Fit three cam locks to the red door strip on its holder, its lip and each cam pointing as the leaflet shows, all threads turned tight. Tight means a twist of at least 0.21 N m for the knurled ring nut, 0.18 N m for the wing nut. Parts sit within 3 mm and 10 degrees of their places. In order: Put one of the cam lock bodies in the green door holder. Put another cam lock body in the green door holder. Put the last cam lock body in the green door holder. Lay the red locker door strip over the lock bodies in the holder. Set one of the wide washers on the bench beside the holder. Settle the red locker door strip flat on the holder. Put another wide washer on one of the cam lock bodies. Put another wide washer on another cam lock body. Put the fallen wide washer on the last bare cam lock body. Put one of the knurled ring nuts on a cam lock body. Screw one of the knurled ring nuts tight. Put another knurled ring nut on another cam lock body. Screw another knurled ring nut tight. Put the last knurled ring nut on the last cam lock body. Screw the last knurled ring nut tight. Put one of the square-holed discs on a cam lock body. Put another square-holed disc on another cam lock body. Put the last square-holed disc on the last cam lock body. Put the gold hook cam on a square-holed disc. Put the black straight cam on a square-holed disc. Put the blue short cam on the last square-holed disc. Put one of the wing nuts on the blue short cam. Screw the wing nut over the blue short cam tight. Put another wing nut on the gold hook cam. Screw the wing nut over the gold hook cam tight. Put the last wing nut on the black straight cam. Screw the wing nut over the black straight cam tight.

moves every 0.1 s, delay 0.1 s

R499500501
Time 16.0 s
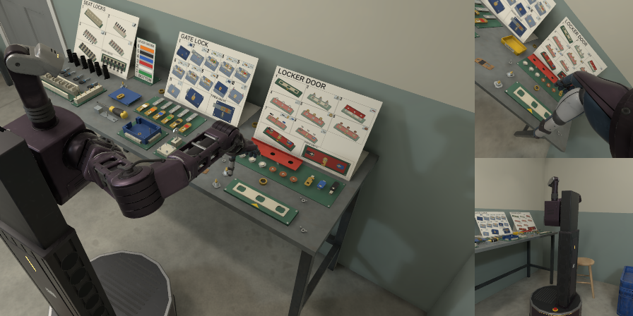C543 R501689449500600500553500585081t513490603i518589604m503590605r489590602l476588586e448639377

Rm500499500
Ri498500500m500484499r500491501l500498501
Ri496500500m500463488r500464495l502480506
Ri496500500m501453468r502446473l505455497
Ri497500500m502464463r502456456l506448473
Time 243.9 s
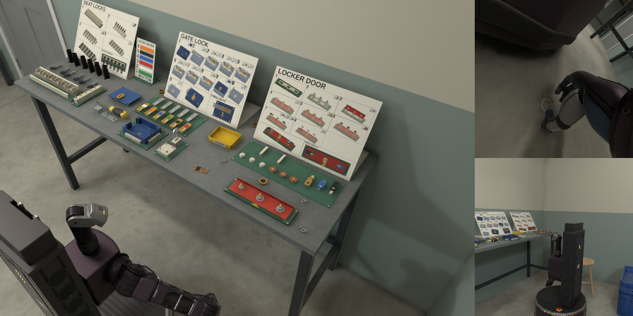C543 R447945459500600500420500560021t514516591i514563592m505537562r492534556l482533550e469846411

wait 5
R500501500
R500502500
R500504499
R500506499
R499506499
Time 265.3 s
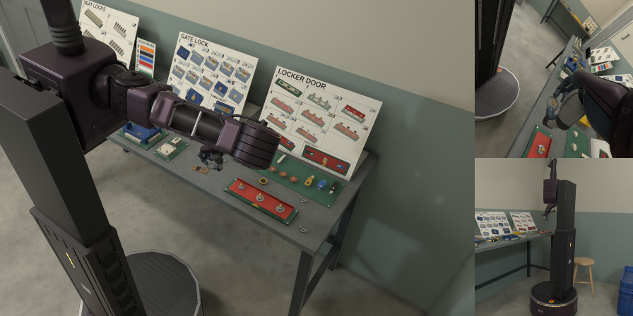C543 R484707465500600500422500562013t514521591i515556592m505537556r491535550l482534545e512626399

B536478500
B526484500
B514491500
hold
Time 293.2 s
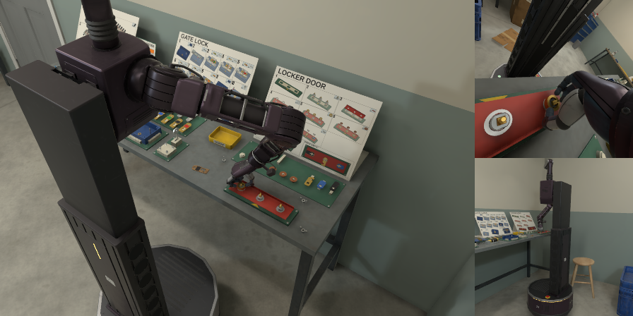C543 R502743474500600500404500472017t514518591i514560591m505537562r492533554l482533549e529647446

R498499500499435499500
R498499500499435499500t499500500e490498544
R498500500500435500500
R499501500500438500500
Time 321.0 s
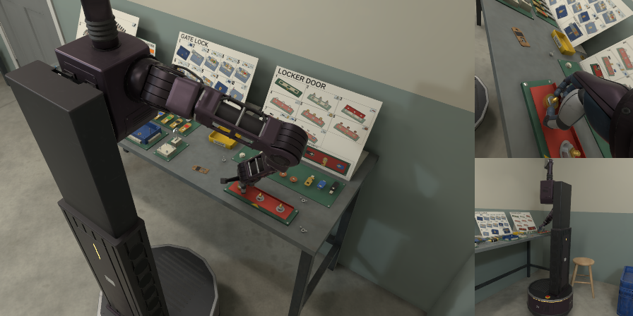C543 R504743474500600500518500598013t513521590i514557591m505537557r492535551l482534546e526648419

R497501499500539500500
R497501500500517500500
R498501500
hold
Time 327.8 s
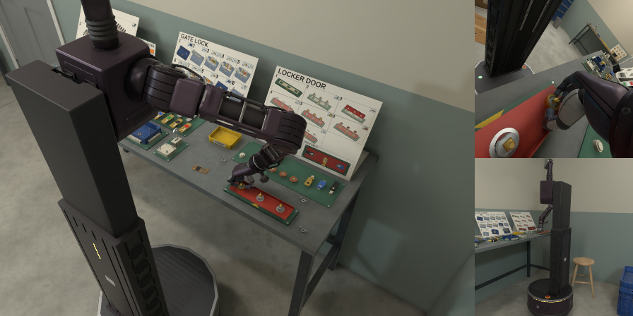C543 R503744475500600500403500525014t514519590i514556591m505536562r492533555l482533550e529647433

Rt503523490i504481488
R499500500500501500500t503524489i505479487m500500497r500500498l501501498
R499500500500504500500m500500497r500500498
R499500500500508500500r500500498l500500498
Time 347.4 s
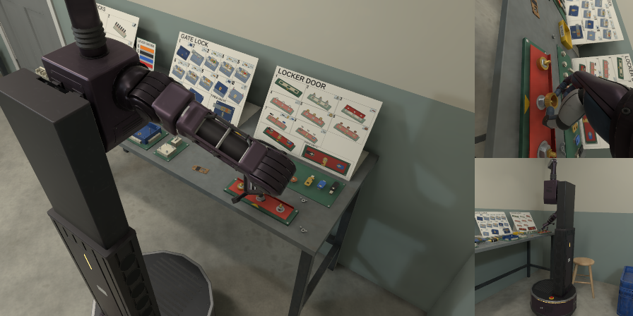C543 R520739463537593507481500598014t514521591i514557592m505538553r492536547l482535542e516646397

hold
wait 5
R500500501
R500502501
R500503501
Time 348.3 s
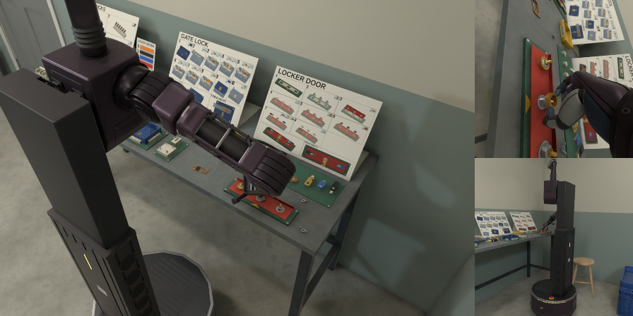C543 R520740463537593507481500598014t514521591i514557592m505538553r492536547l482535542e516646397

R500504500t499505498
R500504501
R499503501
R499503501
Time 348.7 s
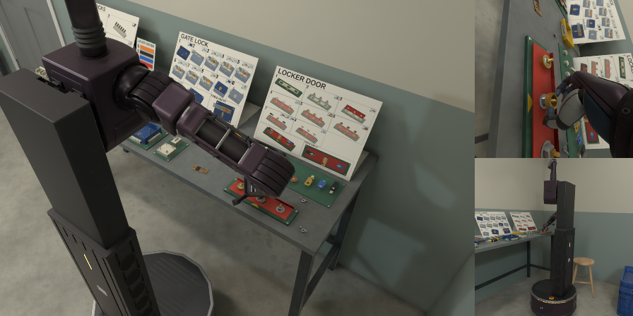C543 R520741463537593507481500598014t513521591i514557592m505538553r492536547l482535542e516647397

R500503500
R500503500
R499502501
R499502501
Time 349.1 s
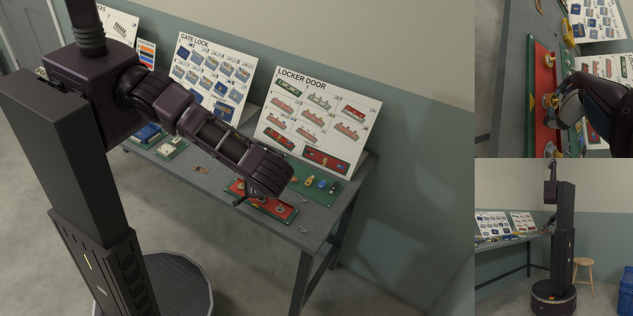C543 R520743463537593507481500598014t513521591i514557592m505538553r492536547l482535542e516648397

hold
hold
R499500501500506500500
R499499501500514500500
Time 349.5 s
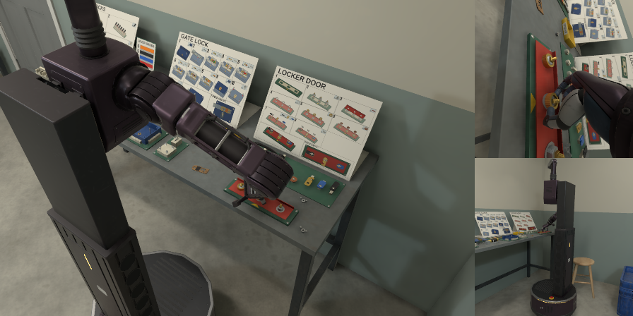C543 R520743463537593507481500598014t513521591i514557592m505538553r492536547l482535542e515649397

R499499501500529500500
R499500501500543500500
R498500501500551500500e494524514
R498500501499549500500
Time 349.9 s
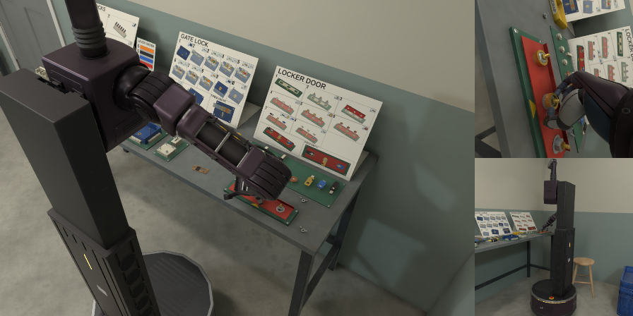C543 R520743462536593491526499597014t512521591i514557591m505538553r492536547l482535542e514655400

R498500501499533499500
hold
hold
R498500500500500500500
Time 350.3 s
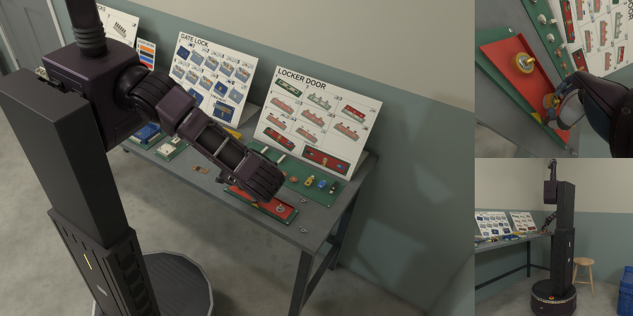C543 R520743462530593478560500580014t512521591i514557592m505538553r492536547l482535542e512660403

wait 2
R499499501500498500500t501503499i501496499
R500499502500495500500t501500500i500499500
R500498502500491500500t500498500i500502500
R500497502500485501500t499497500i499503500
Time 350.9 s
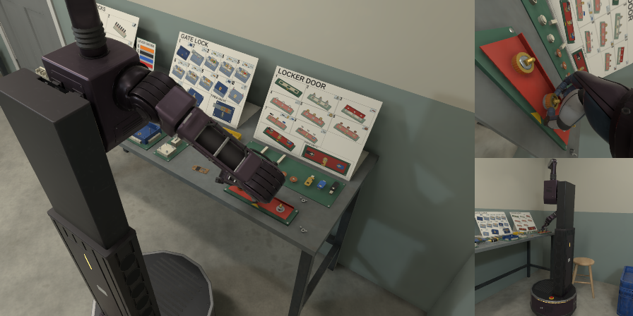C543 R520743462531593479557500582015t512520591i514557592m505538553r492536547l482535542e513659403

R500497502502472506500
R501498501504459512500
R501499499503455515500
R500499499500456515500
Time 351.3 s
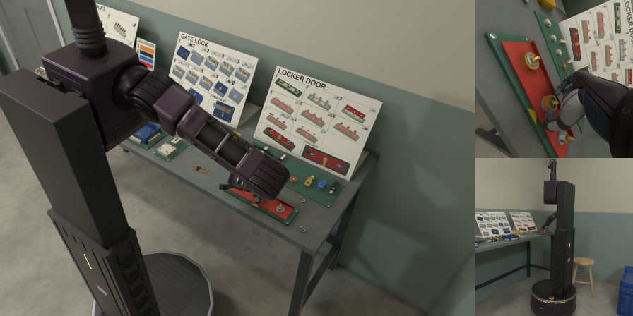C543 R520742463527596495518500598019t512517591i514560592m505538553r492536547l482535542e516649398

R499499501499459514500
R500498503498463513500t501500500i500501500m500499504r500500503l500499503e516486526
R501499502496466512500m500500505r500499503
R501500500494467511500t502501499m500499505
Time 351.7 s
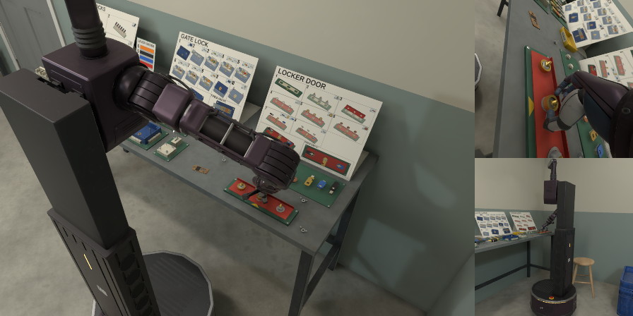C543 R519742463510599504464500593019t512517591i514560592m505537555r492536548l481535544e522643406

R501499499495475508500r500500502
R500499500497487504500r500500502l500500501
hold
Rm500500502r500499503l500500501
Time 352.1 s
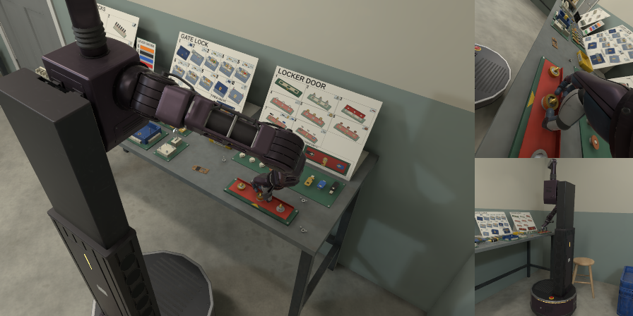C543 R519742463500600500439500580018t513518590i514561592m505537559r492535551l481534546e523643412

Rm500500503l500500501
R499500500500499500500r500499503l501499503
R499500500500495500500m500500502
R499501500500487500500
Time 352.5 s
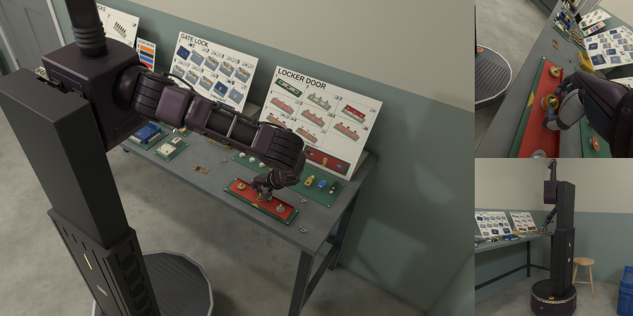C543 R519742463500600500438500579018t513518590i514561592m505537561r492534554l482534548e523644413

R498500501500470500500
R498499501500456500500l500500501
R499499501500448499500
R499499501500446499500l500499501
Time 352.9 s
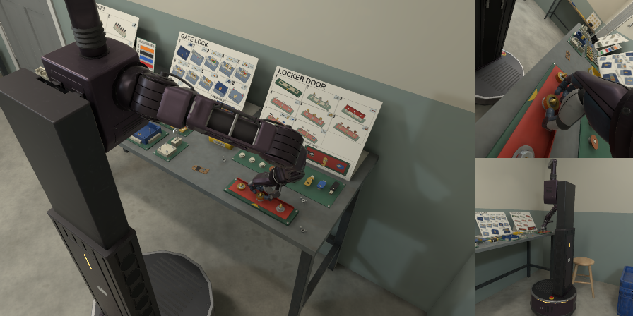C543 R519742463500600501411499545018t514518590i514561592m505536562r492534555l482533550e524646422

R498499501499445500500
R498499500499445500500
R499500500499445500500e498500538
R499499500500445500500
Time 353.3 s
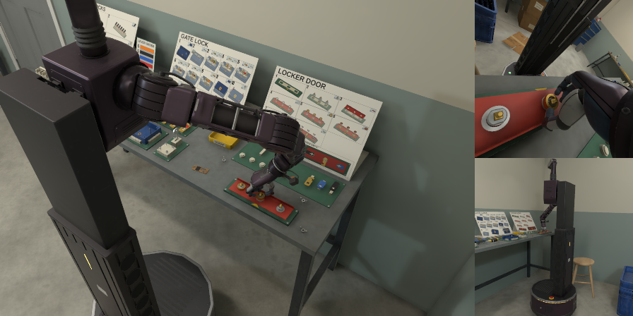C543 R519743463499600500407500463018t514518590i514561592m505536562r492534555l482533550e524648436

R499499500500445499500
R499499500500445499500
R499499500499445499500
R498500500499445500500
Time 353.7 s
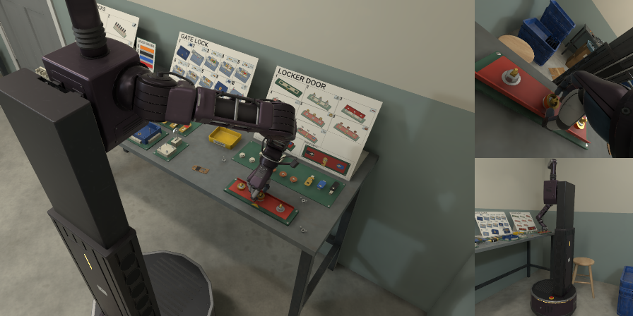C543 R519742463500600500450500414018t514518590i514561592m505536562r492534555l482533550e523646447

R498501499500445500500
R499502499500450500500e497494517
R499501500500469500500
R499500501500487499500
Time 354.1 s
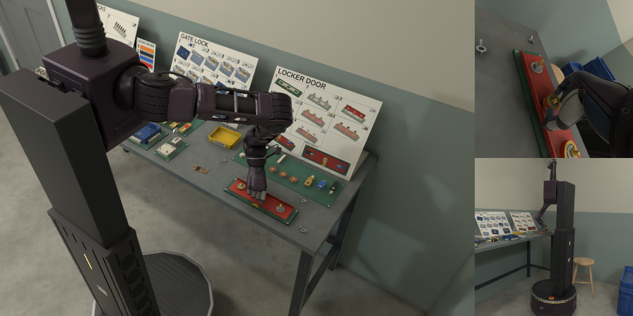C543 R519743462499600500518500402018t514518590i514561592m505536562r492534555l482533550e523643453

hold
hold
hold
hold
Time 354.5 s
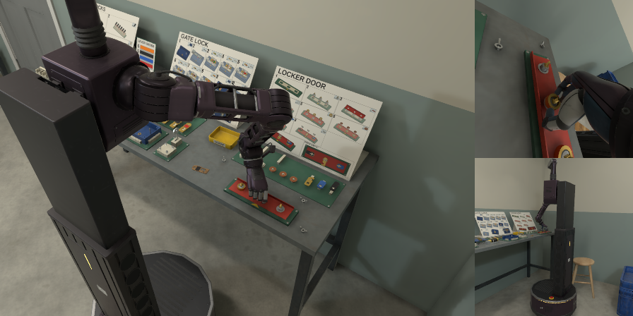C543 R519743463500600500523500403018t514518590i514561592m505536562r492534555l482533550e522643453

hold
R498499499
hold
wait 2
R499500500500505500500t501505500i501495499
